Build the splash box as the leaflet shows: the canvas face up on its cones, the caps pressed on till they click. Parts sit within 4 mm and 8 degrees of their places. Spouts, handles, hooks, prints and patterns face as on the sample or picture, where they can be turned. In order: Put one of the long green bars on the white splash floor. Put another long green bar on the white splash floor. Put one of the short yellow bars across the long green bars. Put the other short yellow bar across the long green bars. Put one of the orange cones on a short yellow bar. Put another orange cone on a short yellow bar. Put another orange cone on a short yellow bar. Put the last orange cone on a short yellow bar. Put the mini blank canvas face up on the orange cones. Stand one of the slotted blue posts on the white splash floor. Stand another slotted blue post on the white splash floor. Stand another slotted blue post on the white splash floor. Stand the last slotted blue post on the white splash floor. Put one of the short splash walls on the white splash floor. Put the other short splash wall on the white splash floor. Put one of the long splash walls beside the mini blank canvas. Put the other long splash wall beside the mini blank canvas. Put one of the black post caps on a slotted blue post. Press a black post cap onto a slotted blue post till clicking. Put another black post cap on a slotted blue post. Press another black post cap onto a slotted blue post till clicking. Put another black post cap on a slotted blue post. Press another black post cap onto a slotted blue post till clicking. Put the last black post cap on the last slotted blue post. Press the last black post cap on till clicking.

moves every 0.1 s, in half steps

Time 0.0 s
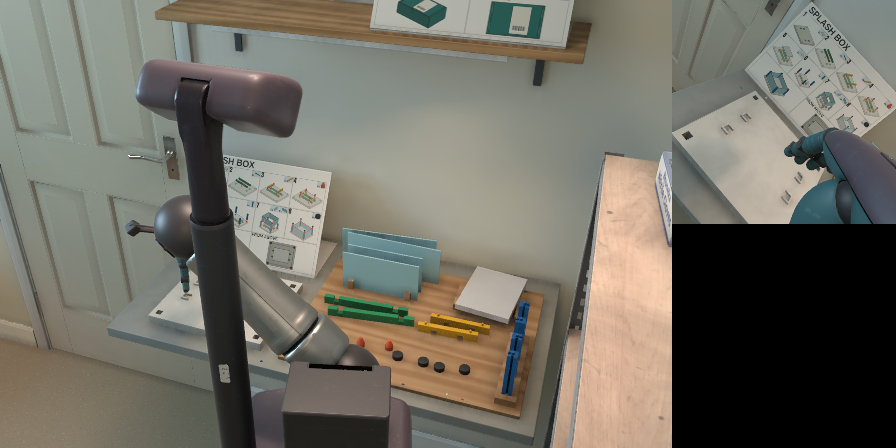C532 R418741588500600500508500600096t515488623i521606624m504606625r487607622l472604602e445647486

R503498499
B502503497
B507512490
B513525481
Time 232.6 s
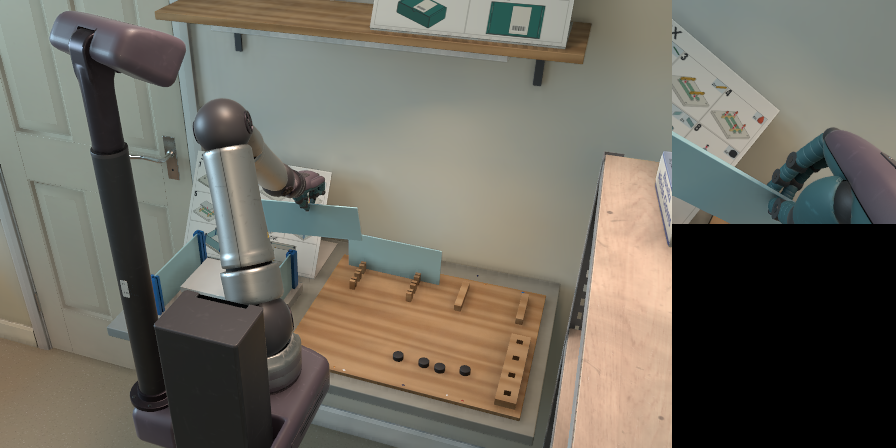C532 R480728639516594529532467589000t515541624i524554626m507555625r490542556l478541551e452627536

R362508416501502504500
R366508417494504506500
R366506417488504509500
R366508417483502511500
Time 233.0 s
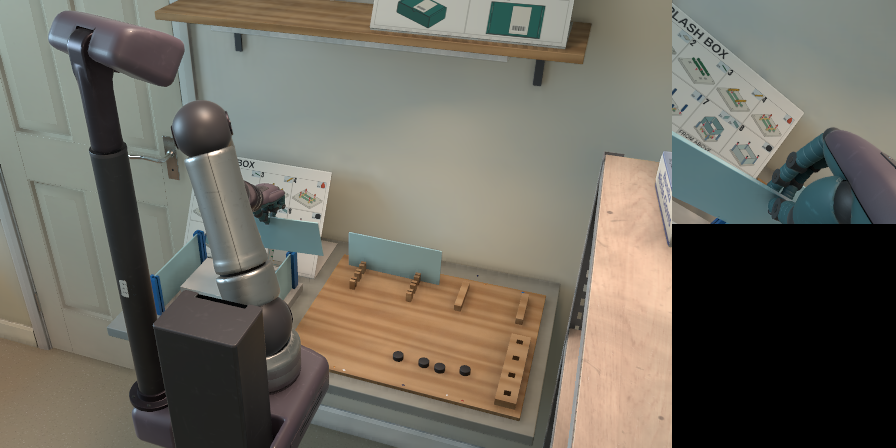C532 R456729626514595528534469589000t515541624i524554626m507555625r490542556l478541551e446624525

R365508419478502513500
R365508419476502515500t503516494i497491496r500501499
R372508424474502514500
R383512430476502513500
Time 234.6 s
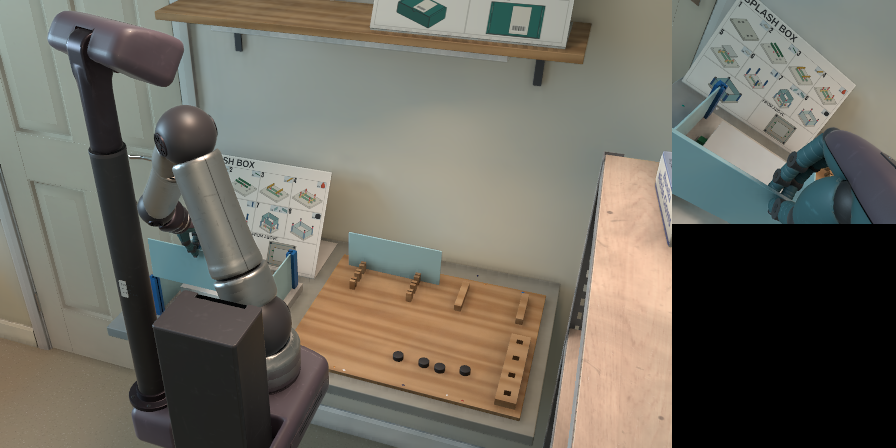C532 R418737604505599509540490591000t515541624i523554626m507555625r490543556l478541551e441624521

hold
hold
hold
R501500498
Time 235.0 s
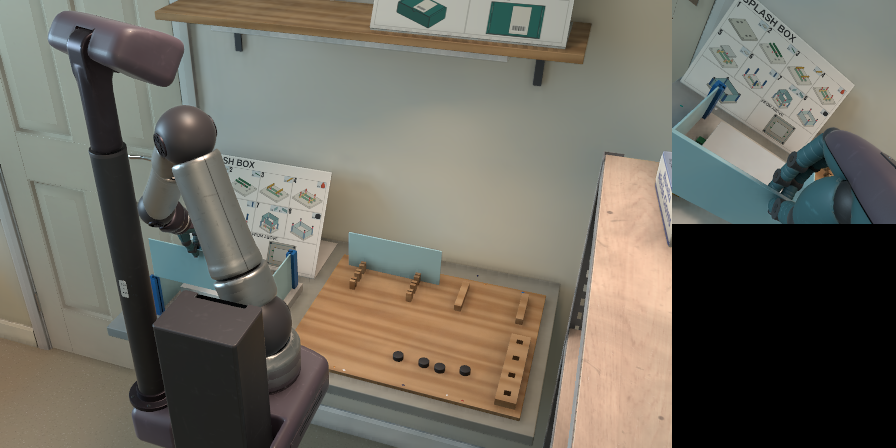C532 R419737604505599510540489591000t515541624i523554626m507555625r490543556l478541551e441624521

R503502499498500499500
R503506499
R503506499
R503508499
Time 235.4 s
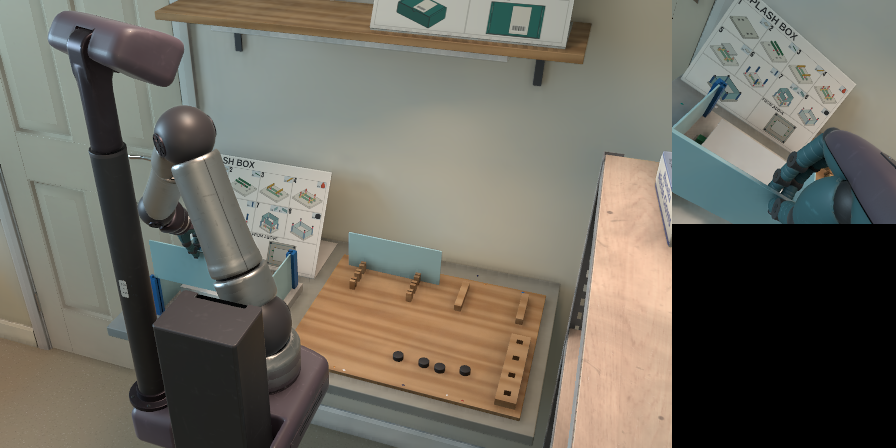C532 R419738604505599509540490591000t515541624i523554626m507555625r490543556l478541551e440624521

R501506498
R501508496
R501508496
hold
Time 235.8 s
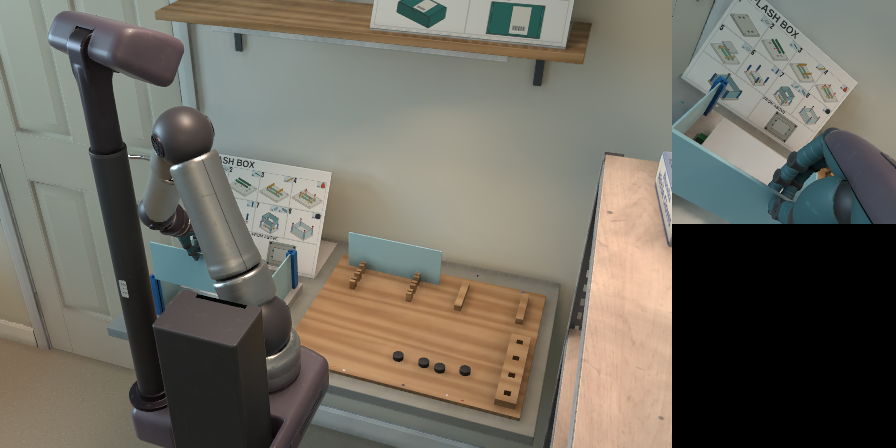C532 R419739604505599509540490591000t515541624i523554626m507555625r490543556l478541551e439625522

hold
R501500498
hold
hold
hold
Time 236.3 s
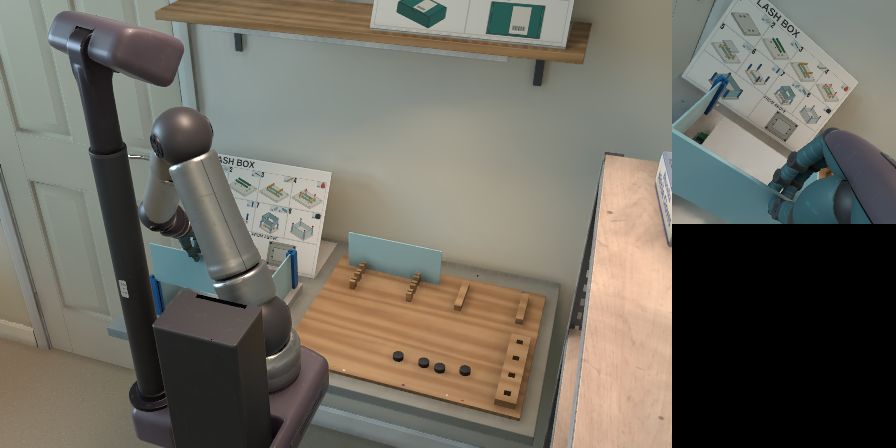C532 R419740604505599509540490591000t515541624i523554626m507555625r490543556l478541551e439625522

R501512498
R501528498
R501548496
R503562497
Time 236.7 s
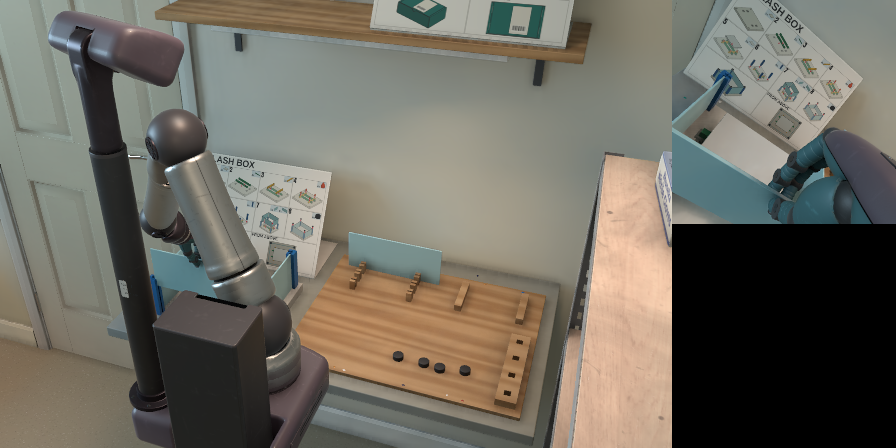C532 R419745604505599509540490591000t515541624i523554626m507555625r490543556l478541551e436627524

R503570497
R503574499
R501574498
R501572498503500499500
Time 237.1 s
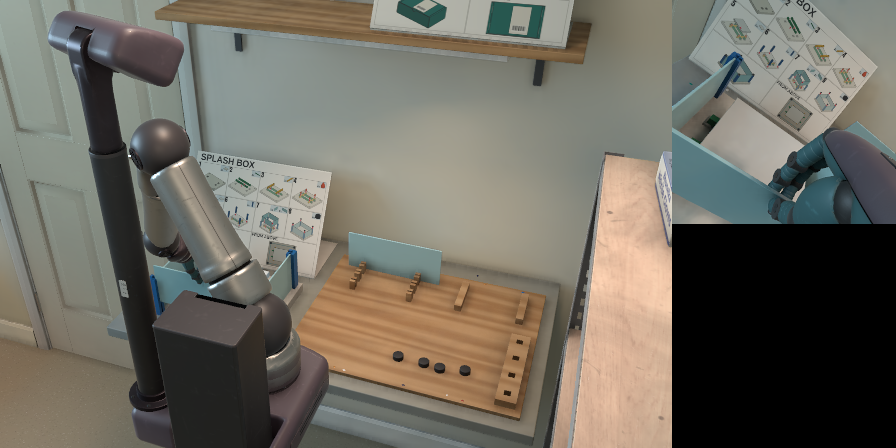C532 R419758604505599509540490591000t515541624i523554626m507555625r490543556l478541551e427633529

R501564496
R501552496
R503532497
hold
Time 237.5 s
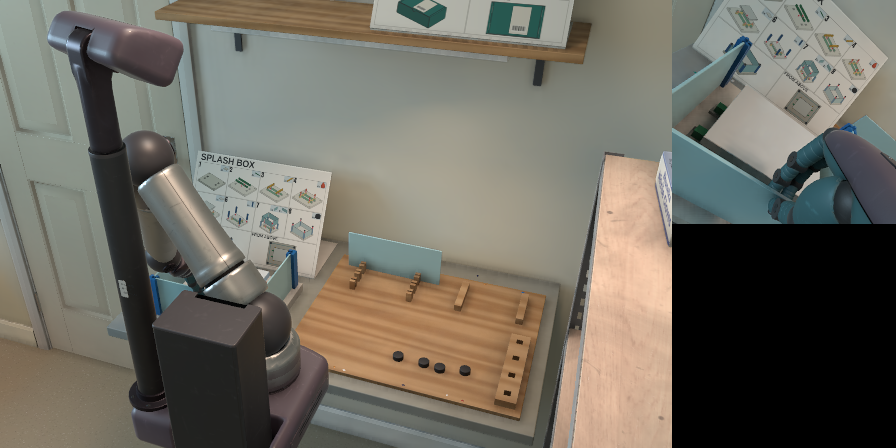C532 R419766604506599509540489591000t515541624i523554626m507555625r490543556l478541551e419640532

R501502498
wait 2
Rt502508498i499496499m499496499
Rt501500500i500499500m500499500
Rt500498500i500502500m500502500
Rt500496500i500504500m500504500
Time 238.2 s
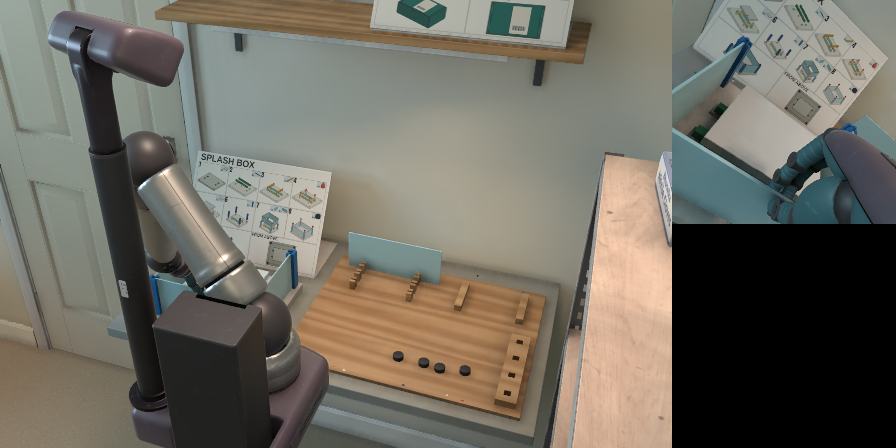C532 R419766604506599510540489591001t515539625i524555626m507556626r490543556l478541551e419640532

Rt500493500i501510500m500508500r500499502l500499502
R503500499t500492500i500508500r500497503l501497503
Rt500495500i500504500m500503500r500498506l501498505
Rr500499504
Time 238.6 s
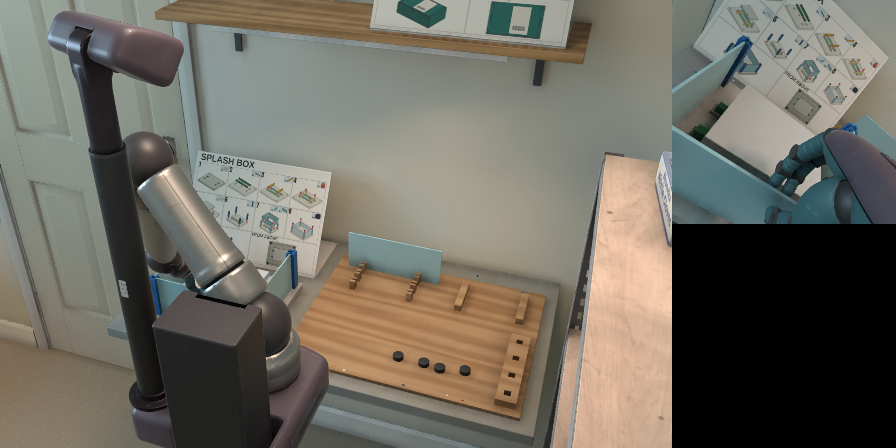C532 R419766604506599510540489591017t515531624i524563626m507563626r490540559l479539554e419640532

hold
Rr500500502l500500502
R501488498r500500502
R503472499r500500502l500500502
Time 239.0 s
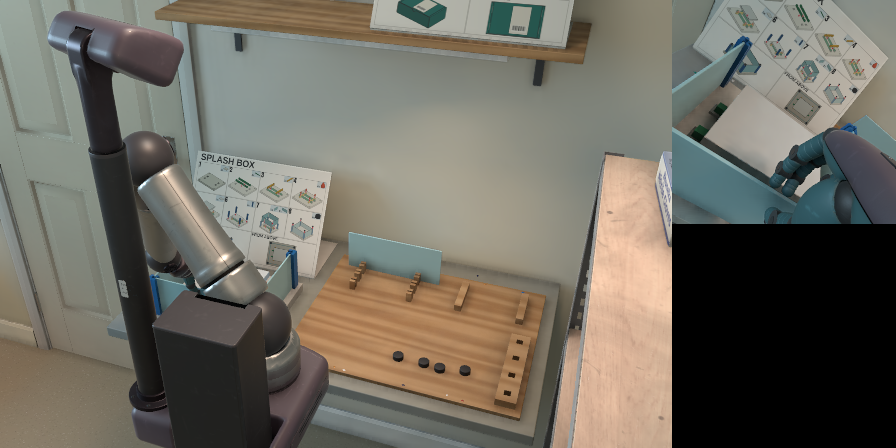C532 R419766604506599510540489591016t515531624i524563626m507562626r490540563l478539557e419640532

R514452503r500500502
R534440512r500500502l501500502
R566438528499500502500t500498500i500502500m500502500r500500502
R601448545
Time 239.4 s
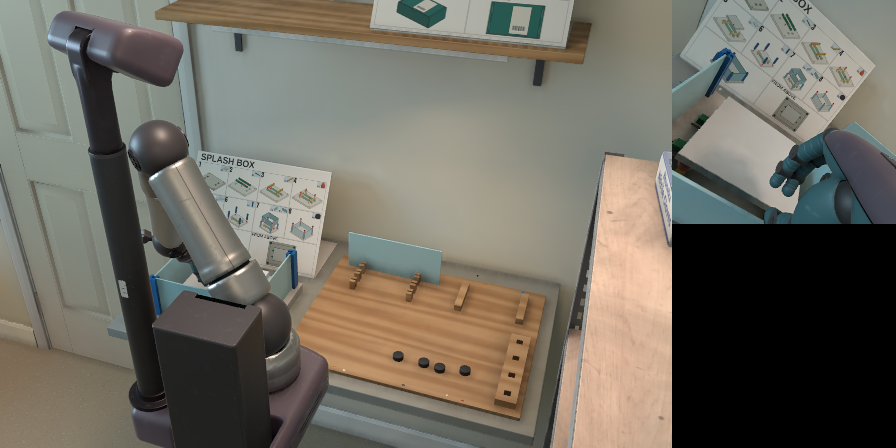C532 R425756607505599509540489591018t515530624i524563626m507563626r490540565l479539559e426634530

R628462557
R644478565e551494535
R652490568497498501500e543504545
R654498568e539516557
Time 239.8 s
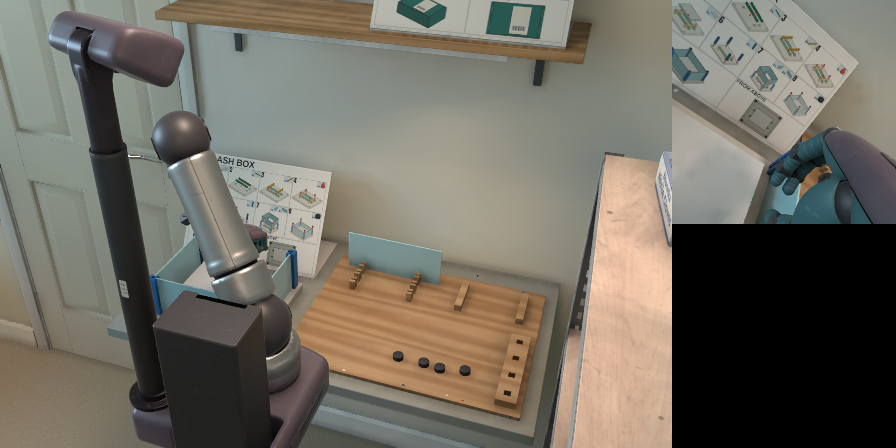C532 R449753618505600508539490591020t515529624i524565626m507564626r490540566l479539559e435632535

R656502569
R656506569
R656506567499500502500
R656506569499498502500
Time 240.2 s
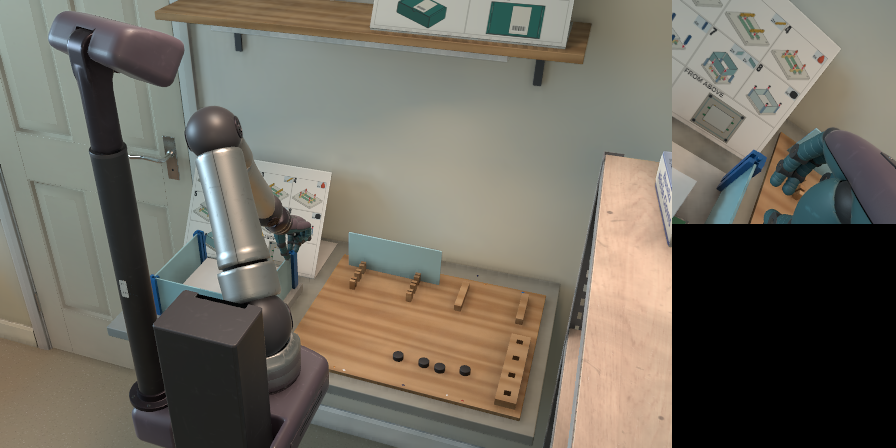C532 R475754630504600507539492592020t515529624i524565626m507564626r490540566l479539559e447635546

R656504569
R654506568500498500500
R654506568
R654506568499500502500
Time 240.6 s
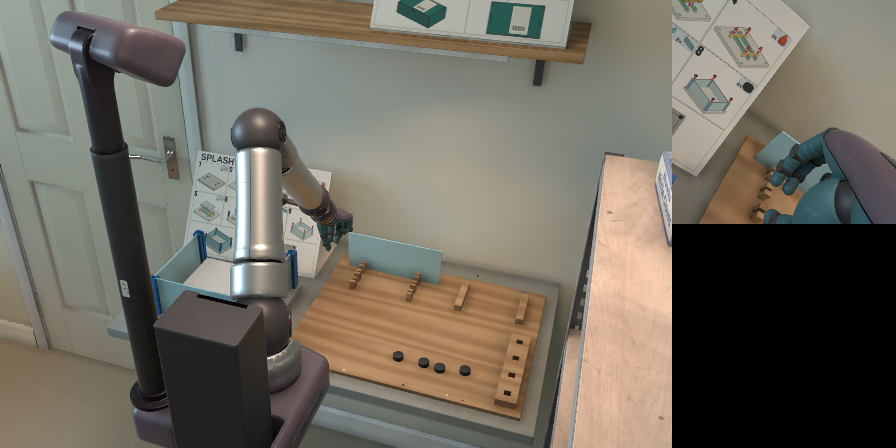C532 R500756642503600507538493592020t515529624i524565626m507564626r490540566l479539559e466640556

R656506569499500502500e573562556
R656508569e571570556
R649510565500498500500e573576552
R636512558e566580547
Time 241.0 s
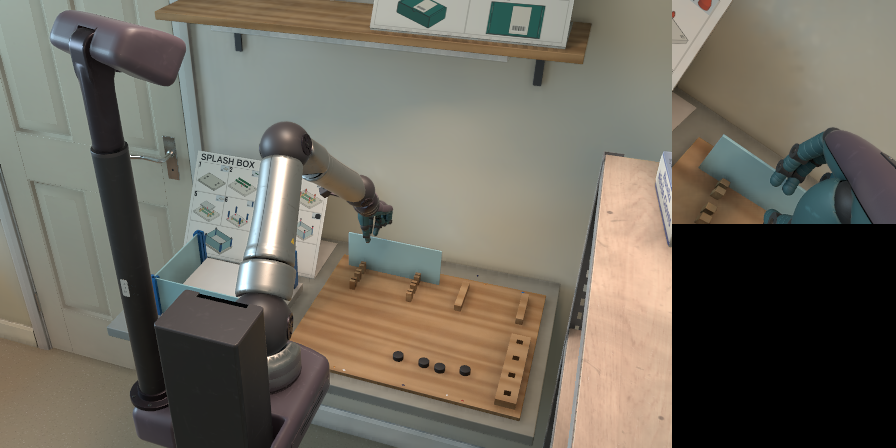C532 R526758654502600505538494592020t515529624i524565626m507564626r490540566l479539559e477651566

R612514549e558576540
R583516536e547564530
R554516522e531546520
Re517528511
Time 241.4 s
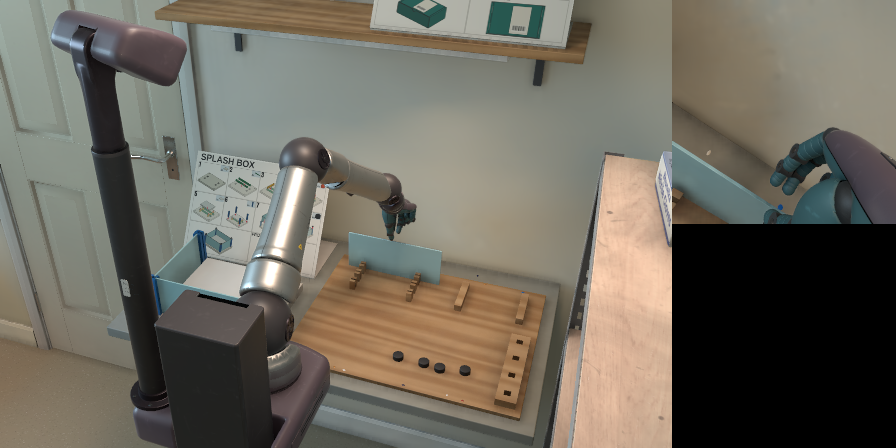C532 R540760660502600505537494593020t515529624i524565626m507564626r490540566l479539559e485662571

hold
hold
R500498500500500500500
R501498498
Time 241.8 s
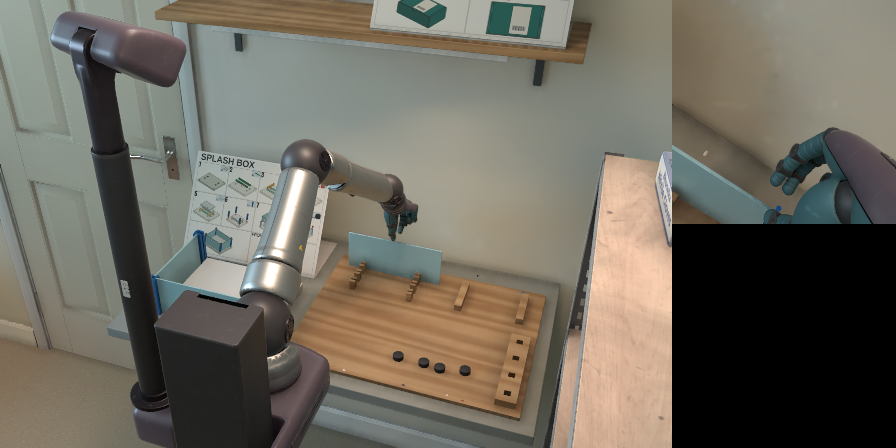C532 R540761661503600506537494593020t515529624i524565626m507564626r490540566l479539559e486663571

hold
R499500497
R499514497
R498530499
R498544499
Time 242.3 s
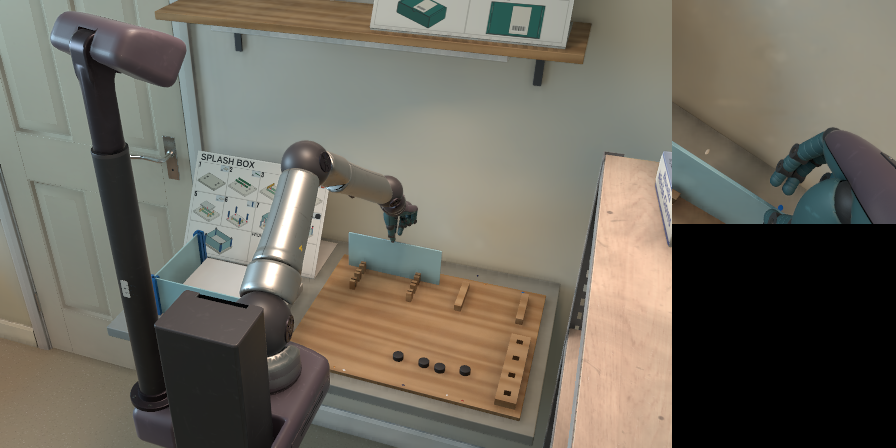C532 R540763661502600505537494593020t515529624i524565626m507564626r490540566l479539559e487665572

R500546500
R501534496
R501518496
Re508504501
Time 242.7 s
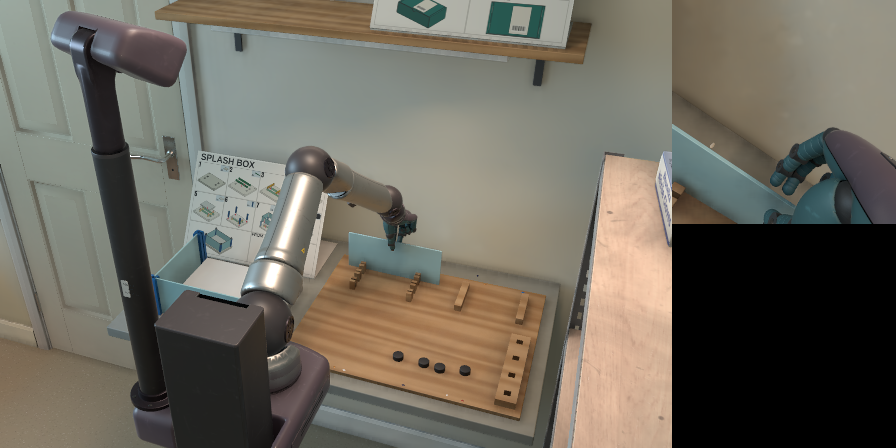C532 R540769661502600505537494593020t515529624i524565626m507564626r490540566l479539559e488668573

Rt500506500i500493500m500494500
hold
Ri500493500m500494500
Rt500505500i500492499m500494499
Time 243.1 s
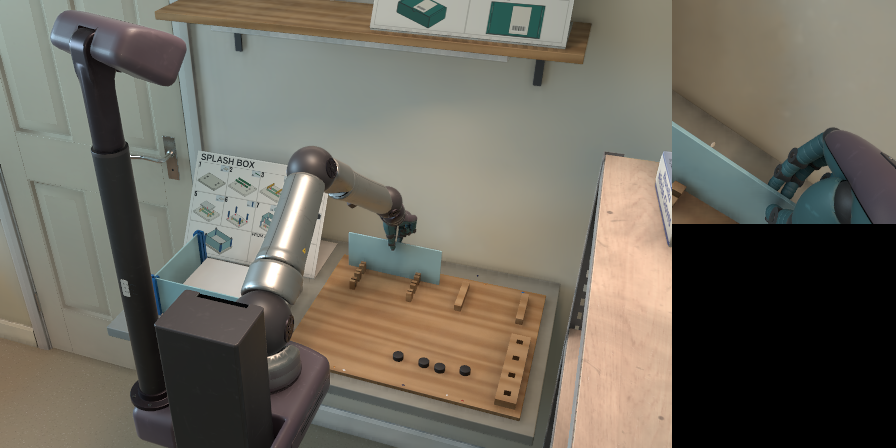C532 R540770661503600505537494593009t515534624i524558626m507559626r490540566l479539559e489668573

Rt500504500i500493500m500494500
Rt500505500i500494500m500494500
Rt500502500i499498499m500498500
Rt500507498i499496498m499498498
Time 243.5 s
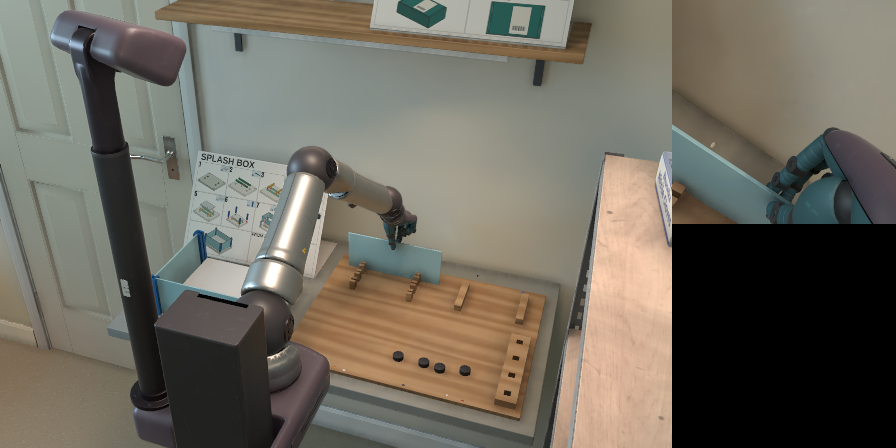C532 R540769661503600505537494593001t515537625i524552626m507553626r490540566l479539559e489668573

Rt501513495i498494497m499496497r500500497l500500498
Rt502517493i498492496m499494496l501500497
Rt502515494i498491497r500500497
Ri498491497m500493497r500500497l501501497
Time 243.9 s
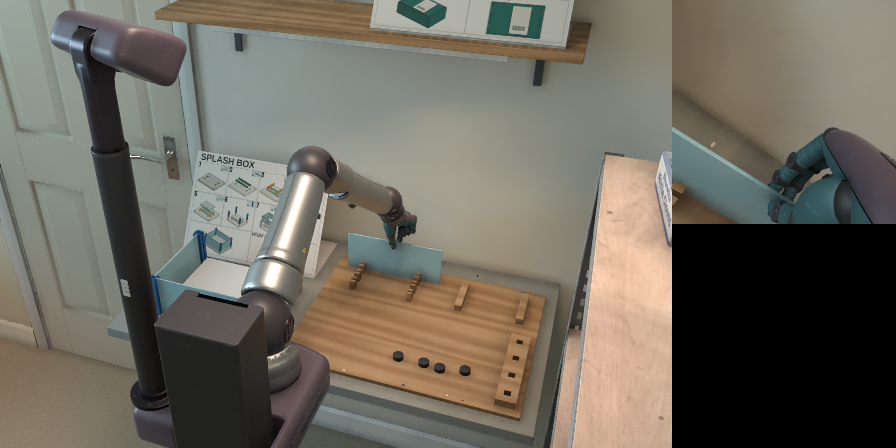C532 R540770661502600505537494593000t515539624i524552625m506553625r490540563l479539557e489668573

Rt502515495
Rr500500497l500500498
R499494497r500500497l500500498
R499480497
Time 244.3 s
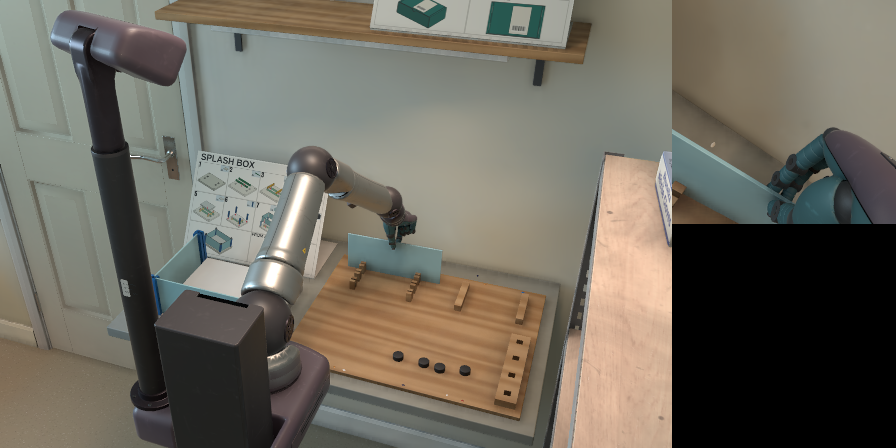C532 R540770661502600505537494593000t515539624i524552626m507553625r490540560l479539554e489668573

R499462497r500501497l500501498
R499432497
R499406497
R491378495t502516494r500501499l500501499e461444477
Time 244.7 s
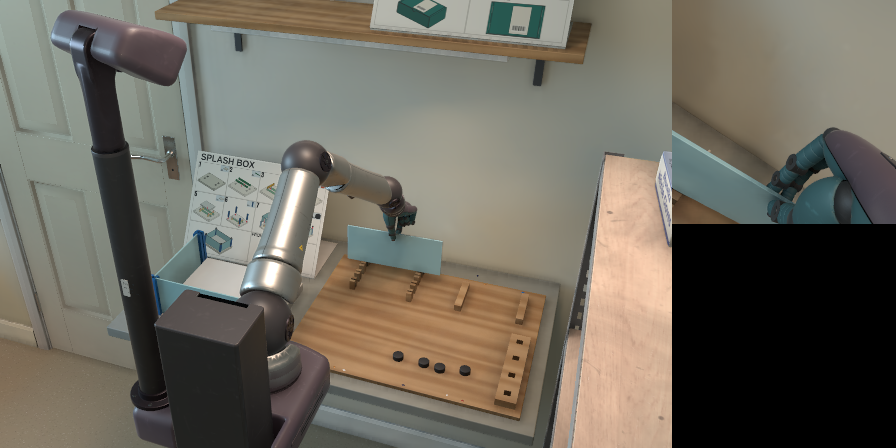C532 R540763661502600506537494593000t515539624i524552626m507553625r490541557l479540552e486663572

R481368489e456436469
R464376481503502499500e450430463
R448396473505502498500r499501499l500501499e445428457
R426428465512502496500
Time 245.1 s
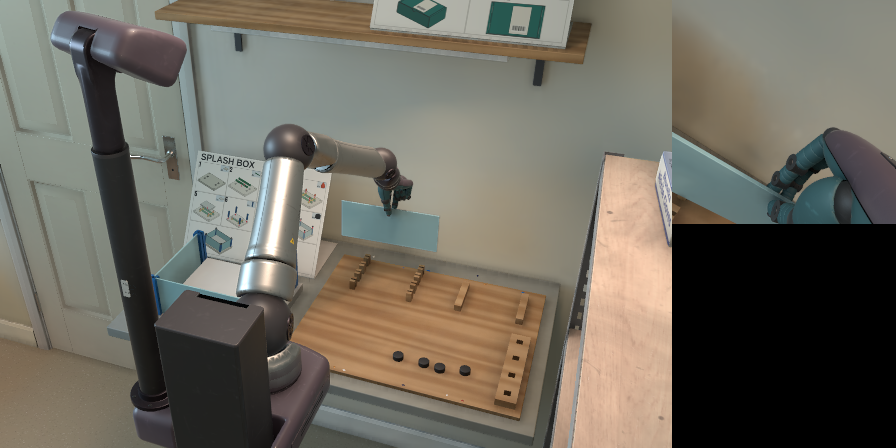C532 R535740659503600507538492592000t515539624i524552626m507553625r490542556l478541551e477651565

R406454455517500493500
R386476446522500491500
R372486441523502489500
R360488441523502489500e528432412
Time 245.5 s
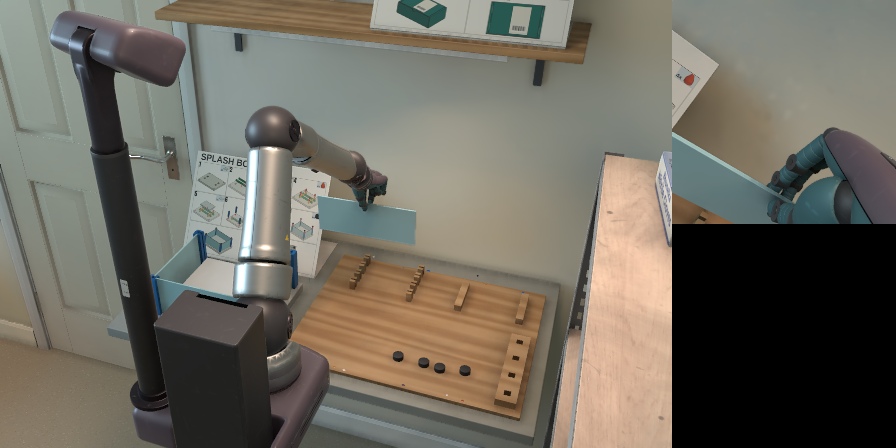C532 R517734652508598519538480590000t515539624i524552626m507553625r490543556l478542551e473637552

R351486446523500489500e517448430
R346484461520500492500e481466453
R341484476515500495500
R341486493505500498500
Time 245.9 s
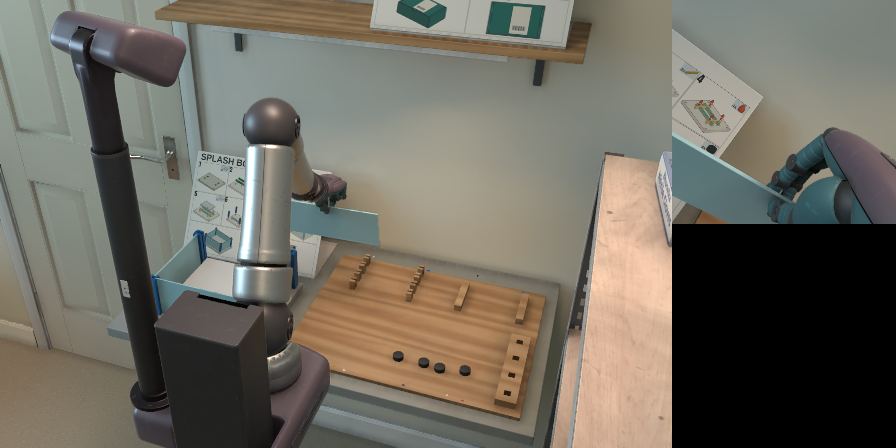C532 R492732645513594530537467587000t515539624i524552626m507553625r490543556l478542551e472630542

R343486505497500501500
R352486521490500505500
R357486531483500507500
R360486539478502509500
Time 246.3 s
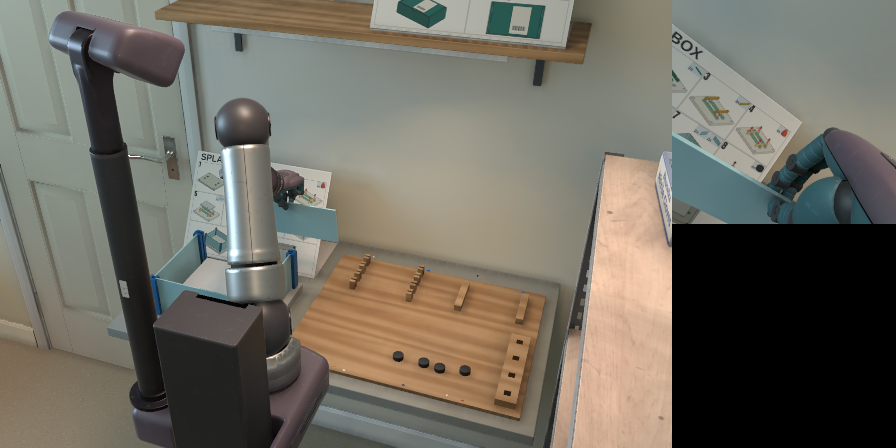C532 R466730648512596527537471588000t515539624i524552626m507553625r490543556l478542551e460630543

R362488541474502512500
R374500537472500513500
R395514532472500513500
R426526522477500511500
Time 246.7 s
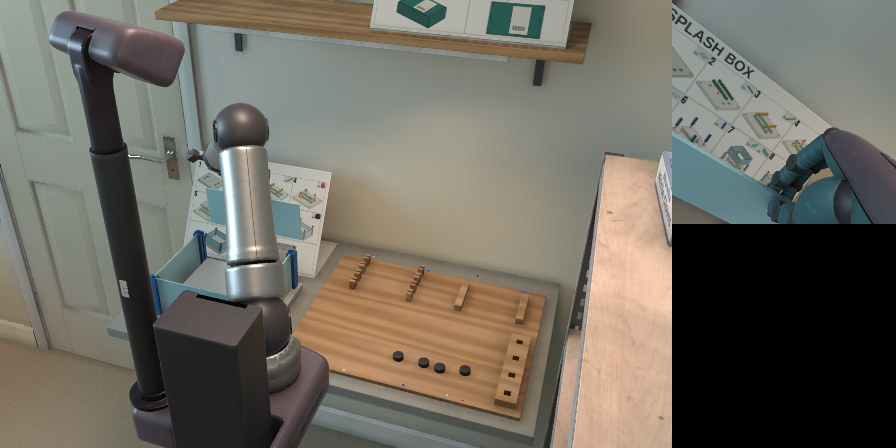C532 R444730655506599512540487591000t515539624i524552626m507553625r490543556l478542551e459636551

R455536513485500507500
R479530505492500505500
hold
hold
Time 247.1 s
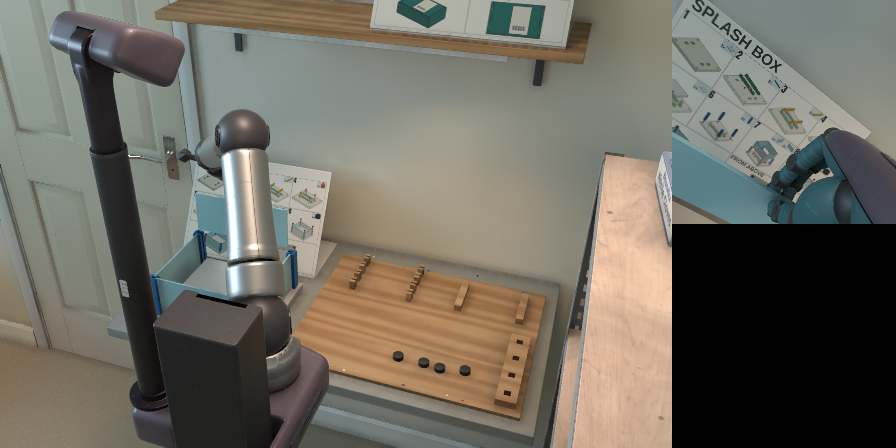C532 R438735657503600504540495591000t515539624i524552626m507553625r490543556l478542551e459641556

hold
hold
R501506496505502498500
R500512494510504495500
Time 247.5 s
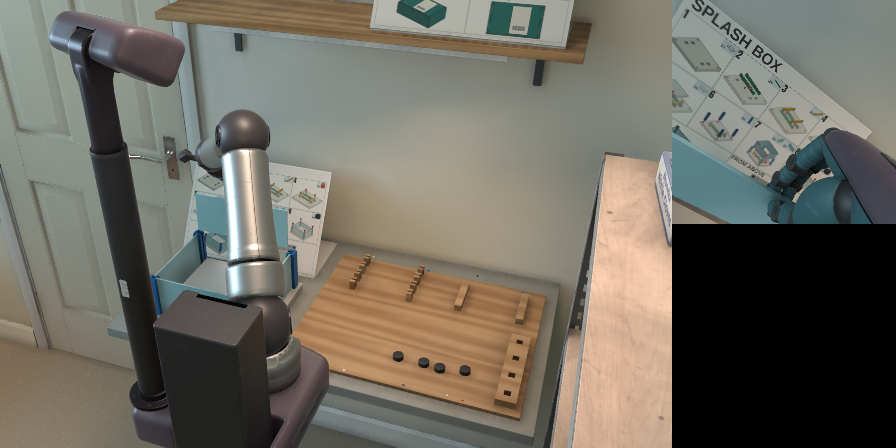C532 R438735657502600504540495591000t515539624i524552626m507553625r490543556l478542551e458641556

hold
R499504496
R501500496503500499500
hold
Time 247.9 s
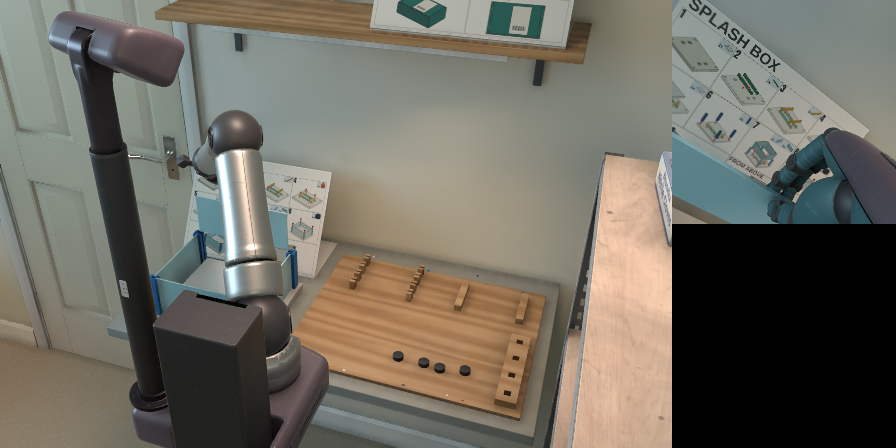C532 R438737657505600509542490590000t515539624i524552626m507553625r490543556l478542551e455641556

hold
hold
R503498499
R503500499
R503504497
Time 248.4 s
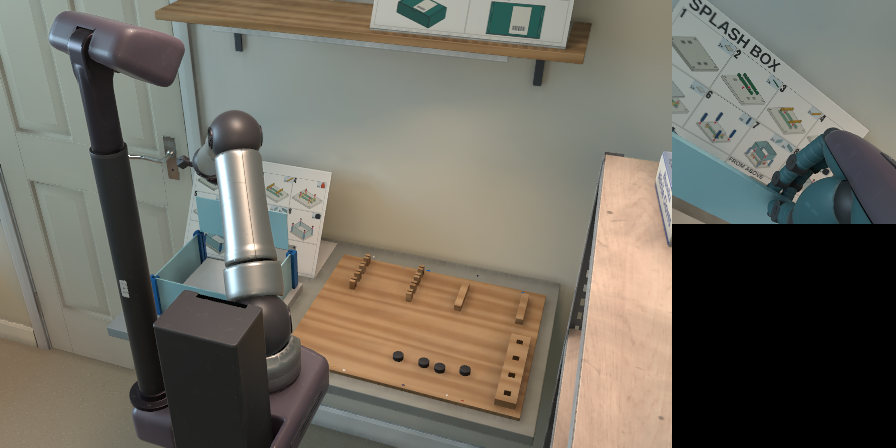C532 R438738657505599509541490591000t515539624i524552626m507553625r490543556l478542551e455641556

R501504496
R501506496
R501506496
R501508496
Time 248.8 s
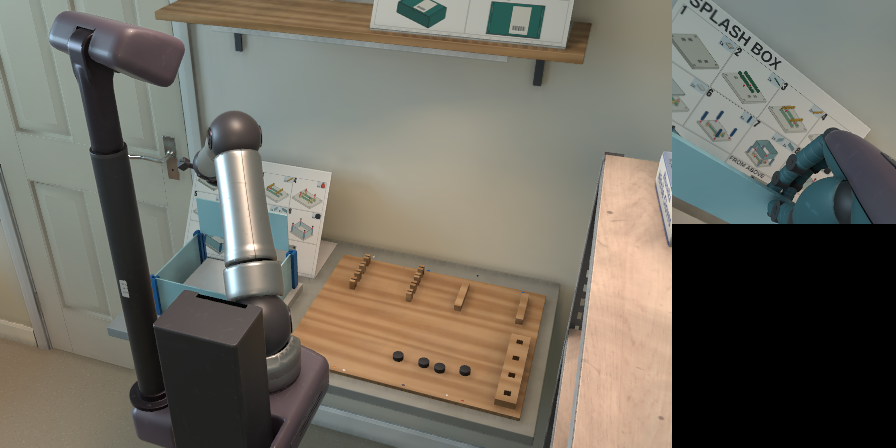C532 R438739657505599509541490591000t515539624i524552626m507553625r490543556l478542551e455642556

R501508498t503516494
hold
R501502498500502500500
R501498496
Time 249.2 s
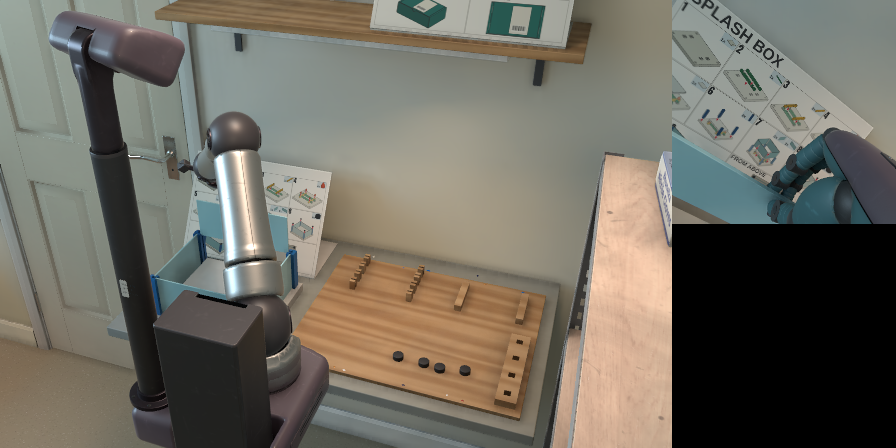C532 R438740657505599509541490590000t515539624i524552626m507553625r490543556l478542551e454642557

hold
R501498496500500500500
hold
R501506496
R501518498
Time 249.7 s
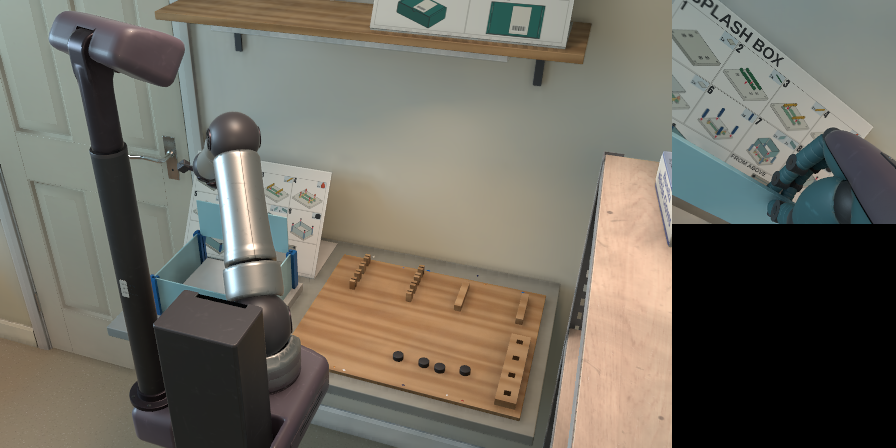C532 R438740657505599509542490590000t515539624i524552626m507553625r490543556l478542551e454642557

R501536498
R501554498
R501566496
R501572496e482536527
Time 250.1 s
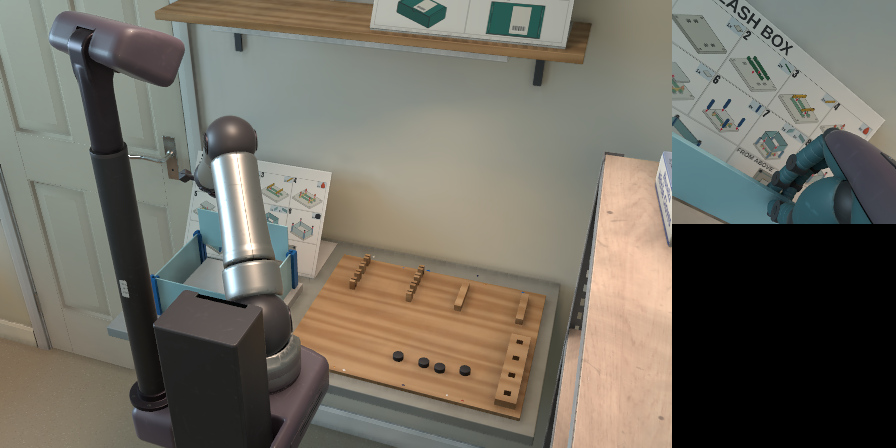C532 R438749657505600508542490590000t515539624i524552626m507553625r490543556l478542551e452646560

R501572496e479540529
R501574496e479542529
R501568498e476542525
R501558498e478536520
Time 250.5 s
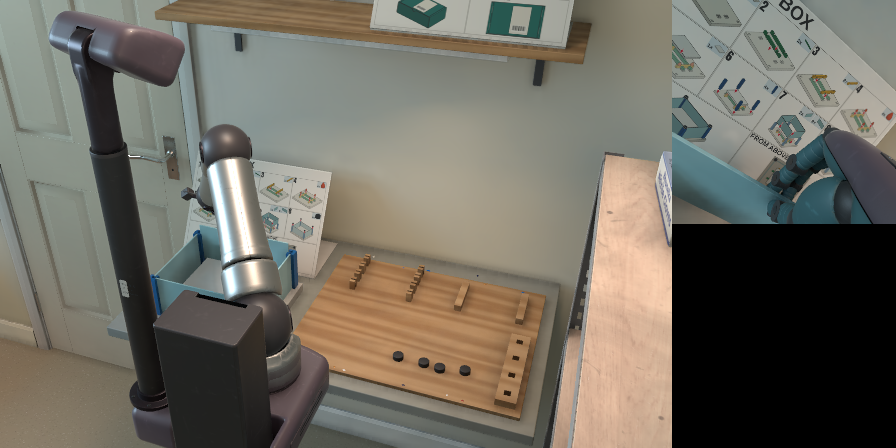C532 R438761657505600508542490590000t515539624i524552626m507553625r490543556l478542551e448652564

R501540498e484528515
Re490516509
R501506496
hold
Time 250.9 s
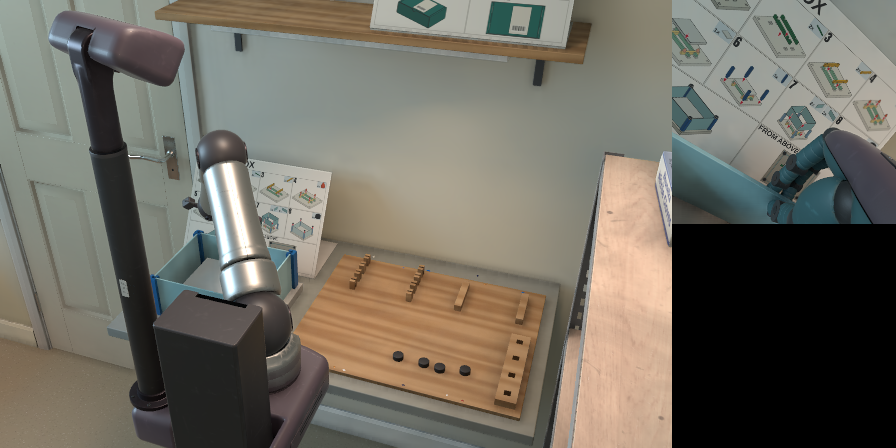C532 R438767657505599509542490590000t515539624i524552626m507553625r490543556l478542551e446655566

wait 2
Rt502508497i499495498m499496498
Rt500499500i500499500m500499500
Rt500498500i500502500m500502500
Rt500496500i500505500m500505500
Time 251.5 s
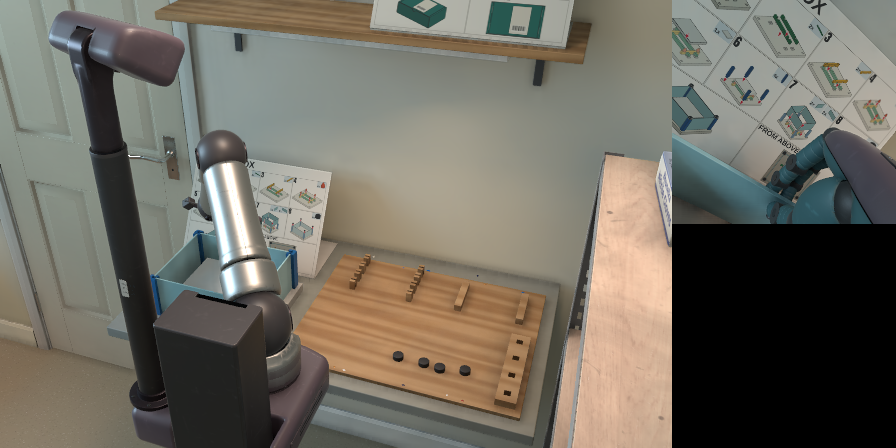C532 R438767657505599509542490590002t515537624i525552626m507554626r490543556l478542551e446655566

Rt500493500i500512500m500510500r500499502l500499501
Rt500493500i499511500m500508500r501497503l501497503
Rt500497500i499506500m500504500r500498506l500499504
Rr500499504l501499503
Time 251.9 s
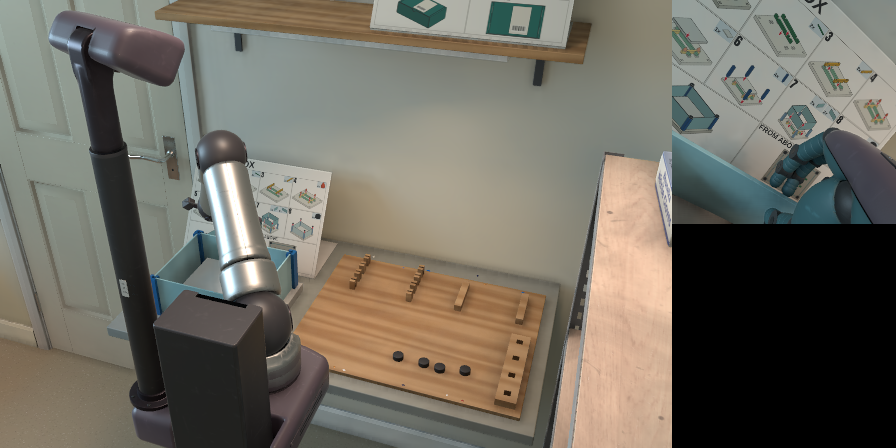C532 R438767657505600509542490590018t515530624i524563626m507563625r490540560l478540554e446656566

R501488498t500501500r500500503l501499506
R501474498r500500502
R506452494r500500502
R516434485r500500502
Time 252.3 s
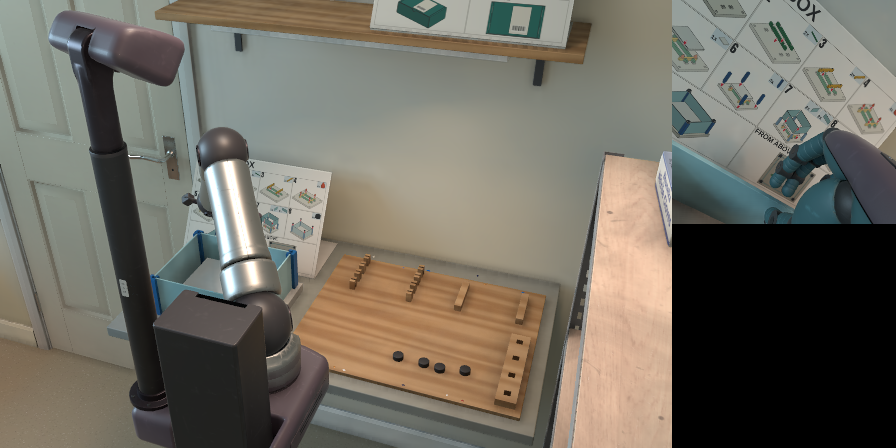C532 R438762656505599509542490590017t515531624i524563626m507562625r490540563l479539559e447654565

R536428471t500489500i500510500m500511500r500500502
R561438450r500500502e542436456
R585458431498498499500t500491500r500500502e541436451
R603482416497498501500e535442449
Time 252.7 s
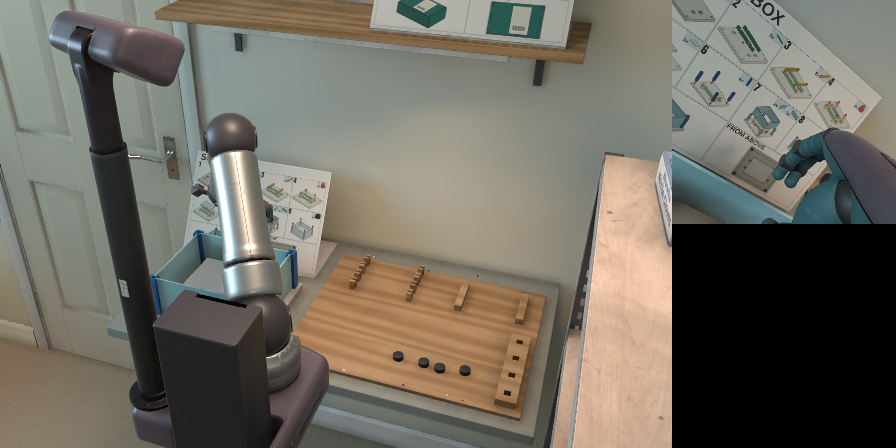C532 R449753648505599509541490591037t515521624i524572626m507573625r490540566l479539559e453643557

R615504406497498501500e521452452
R619522401497498503500
R619532401e516476474
R614538403495498502500e558480487
